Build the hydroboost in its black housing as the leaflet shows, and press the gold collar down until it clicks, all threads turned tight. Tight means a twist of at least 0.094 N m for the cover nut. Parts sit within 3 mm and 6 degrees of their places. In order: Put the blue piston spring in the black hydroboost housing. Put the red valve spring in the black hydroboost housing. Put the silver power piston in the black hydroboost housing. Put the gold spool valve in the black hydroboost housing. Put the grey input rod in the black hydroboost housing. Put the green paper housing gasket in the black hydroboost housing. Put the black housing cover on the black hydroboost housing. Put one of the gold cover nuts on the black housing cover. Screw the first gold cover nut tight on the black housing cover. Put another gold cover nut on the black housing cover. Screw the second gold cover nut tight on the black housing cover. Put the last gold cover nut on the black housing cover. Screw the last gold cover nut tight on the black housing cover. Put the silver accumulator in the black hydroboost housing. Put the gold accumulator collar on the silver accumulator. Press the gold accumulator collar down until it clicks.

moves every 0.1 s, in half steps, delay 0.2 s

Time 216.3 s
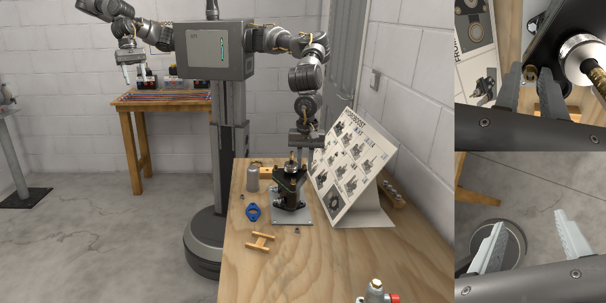C523 R407564571520590462411500453056e349488639 L557623491500600500401500512021e573535547

L498496501500386500500e501500502
L501500502500384500500e501502502
L500500500500384500500e497494499
L500500500500384500500
L500498500500384500500e500500500
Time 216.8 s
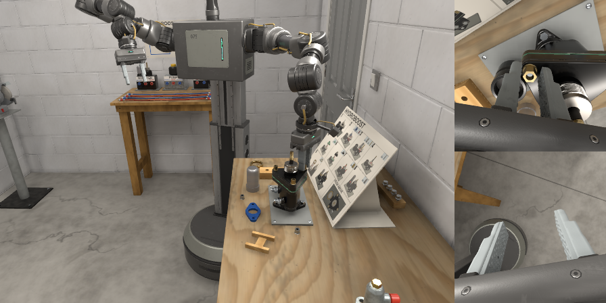C523 R407564571520590462411500453056e349488639 L557623491500600500440500420021e573535547

L501500502500384500500e502496499
L500500500500384500500
L500500500500386500500e498504501
L500500500500386500500e498498501
L500500500500394500500
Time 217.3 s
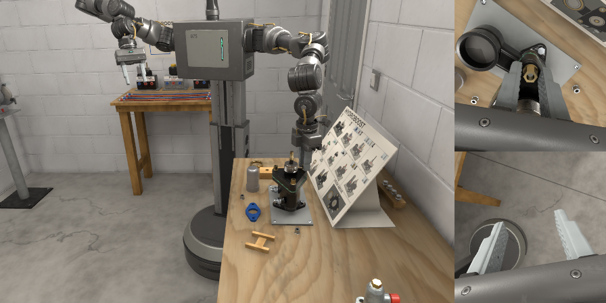C523 R407564571520590462411500453056e349488639 L557623491500600500540500408021e573535547

L498498501500432500500e500498500
L501500502500472500500
hold
L500500500500500500479
hold
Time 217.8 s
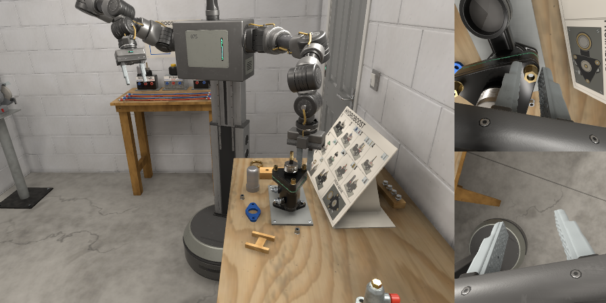C523 R407564571520590462411500453056e349488639 L557623491500600500586500448021e573534547

hold
hold
L498500501500508500500
L498500501500548500500
L498500501500590500500
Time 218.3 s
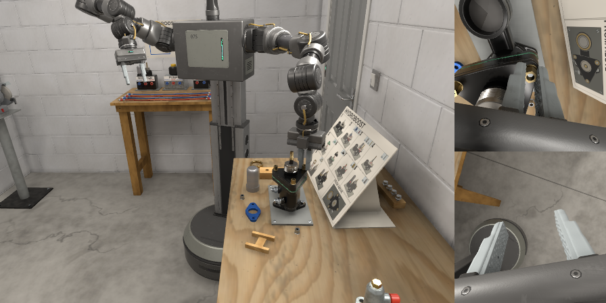C523 R407564571520590462411500453056e349488639 L557623491500600500585500448012e573534547

L500500500500610500500
L500500500500614500500
L500500500500616500500e496476497
L500500500500616500500
L500500500502616499500e498492496
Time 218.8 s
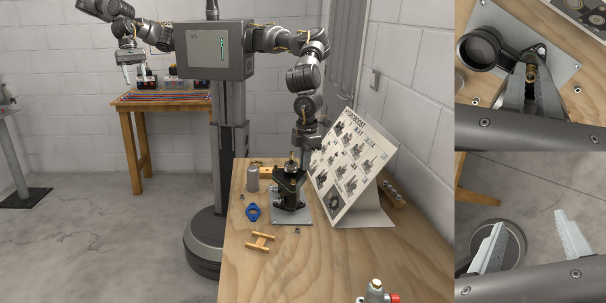C523 R407564571520590462411500453056e349488639 L557623491500600500518500402012e572532547

L500500500499616498500
L500500500500616500500e504506500
L500500500500614500500
L500500500500616500500e496498500
L500500500500614500500e502502499
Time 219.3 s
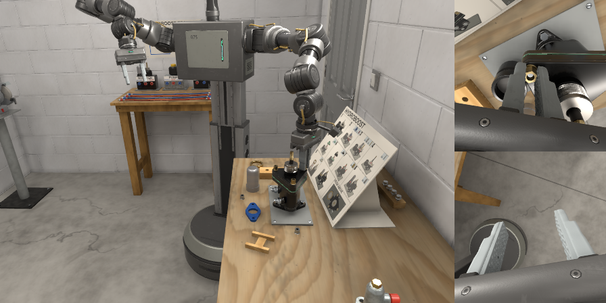C523 R407564571520590462411500453056e349489639 L557623491500600500423500436012e572529547

L499500498500616500500e502504499
L499500498500614500500
L499500498500616500500e496500500
L499500498500614500500e500504500
L497500499500616500500e498504501
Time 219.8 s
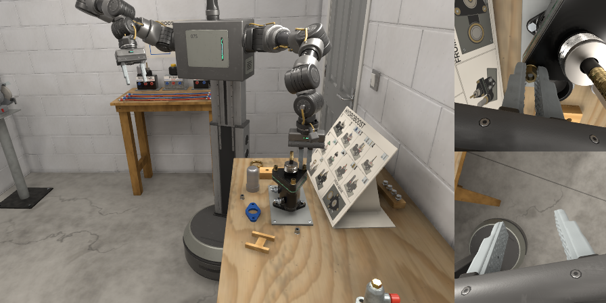C523 R407564571520590462412500453056e349488639 L557623491500600500406500534012e572529547

L497500499500616500500e502504499
L497500499500616500500
L498500501500608500500e500498500
L498500501499570498500
L498500501499528498500
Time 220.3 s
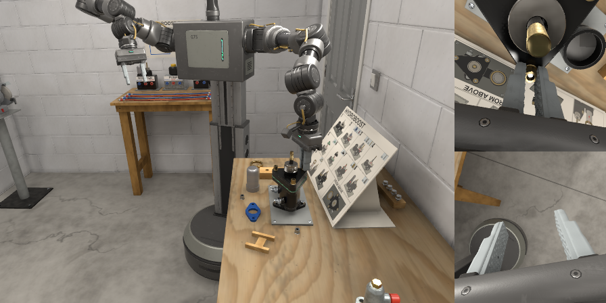C523 R407564571520590462412500453056e349489639 L558623491500600500481500598012e572529547

hold
hold
L498500501500498500510
L498500501500498500509
hold
hold
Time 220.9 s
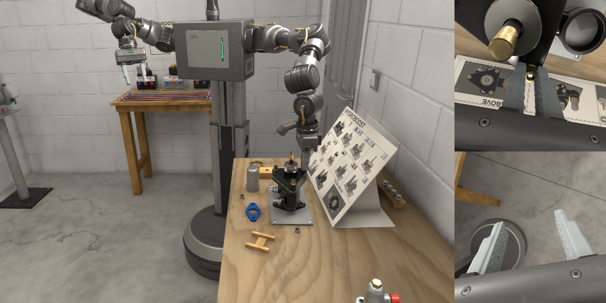C523 R407564571520590462411500453056e349488639 L558623491500600500503500600012e572529547

L500500500500492500500
L500500500500454500500
L500500500500412500500
L501500502500388500500
L501500502500384500500
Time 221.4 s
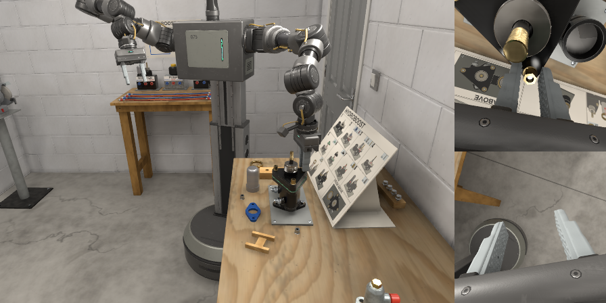C523 R407564571520590462411500453056e349488639 L557623491500600500481500598021e572530546

L502498499500384500500
L500500500500384500500
L500500500500384500500e500506500
L500500500499386498500
L497498499497386499500e503498501
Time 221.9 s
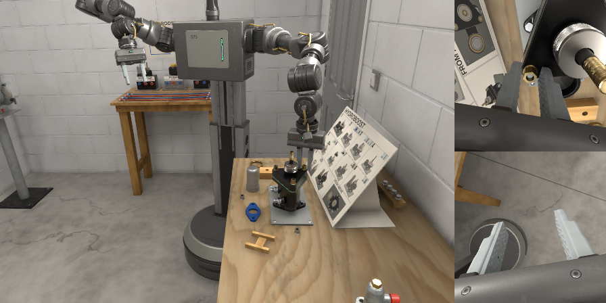C523 R407564571520590462411500453056e349488639 L557623491500600500405500532021e573535547

L498500501498384501500e504496500
L501500502500384500500
L501500502500386500500e500500500
L500498500500386500500e498492496
L500500500500386500500
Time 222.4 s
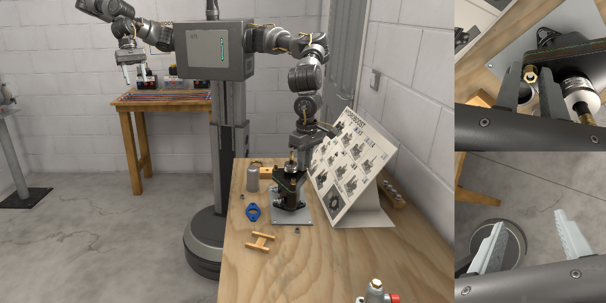C523 R407564571520590462412500453056e349488639 L557623491500600500425500434021e573535547

L498500501500384500500e497500499
L500500500500384500500
L500498500498384501500e503498501
Re500500500 L501500502500386500500e503496501
L500500500500384500500
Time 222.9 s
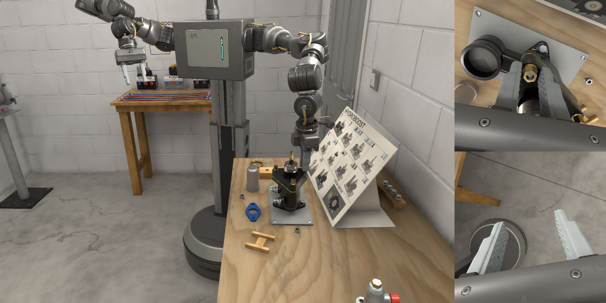C523 R407564571520590462412500453056e349488639 L557623491500600500519500402021e572535547

L500502500500392500500e500502500
L499496498500430500500
hold
L498498501500496500500
L501500502500500500479
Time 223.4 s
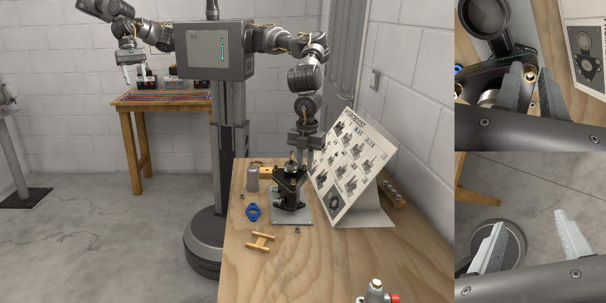C523 R407564571520590462411500453056e349488639 L557623491500600500585500448021e573535547

hold
hold
hold
L498500501500508500500
L498500501500546500500
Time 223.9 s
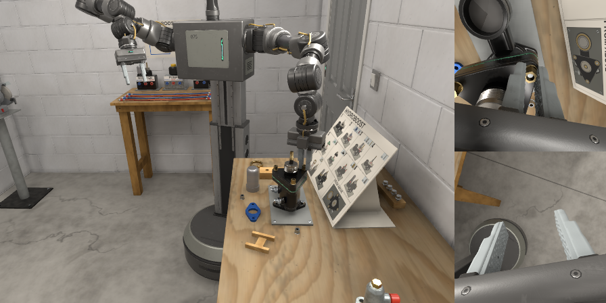C523 R407564571520590462411500453056e349488639 L557623491500600500585500448012e573535547

L498500501500590500500
L498500501500612500500
L498500501500614500500
L498500501500616500500e497478499
L498500501500616500500
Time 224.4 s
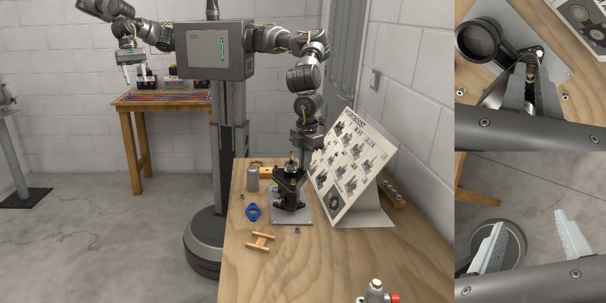C523 R407564571520590462412500453056e349488639 L557623491500600500538500407012e572533547

L500500500500616500500e500492500
L500500500502616499500
L500500500502616499500e496502497
L498500501500616500500e501506502
L498500501500614500500
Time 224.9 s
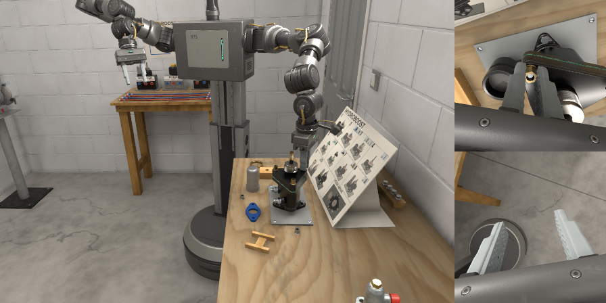C523 R407564571520590462412500453056e349488639 L557623491500600500438500421012e572529547

L498500501500614500500e503500501
L498500501500616500500
L498500501502616499500e496500497
L498500501502616499500e495504498
L498500501500614500500e501506502
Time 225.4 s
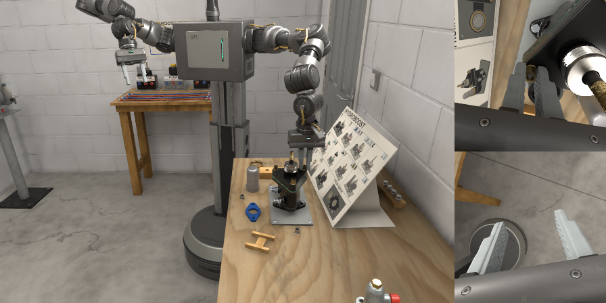C523 R407564571520590462412500453056e349489639 L557623491500600500401500514012e572529547

L498500501500618500500
L498500501500616500500e496502502
L498500501502616499500e500506496
L498500501502608499500
L498500501500570500500
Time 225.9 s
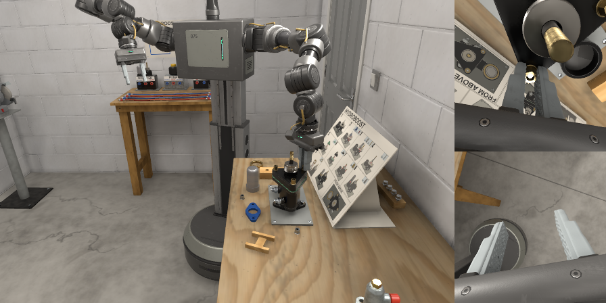C523 R407564571520590462411500453056e349488639 L557623491500600500462500592012e572529547

L498500501500528500500
hold
hold
L498500501500498500510
L498500501500498500509
hold
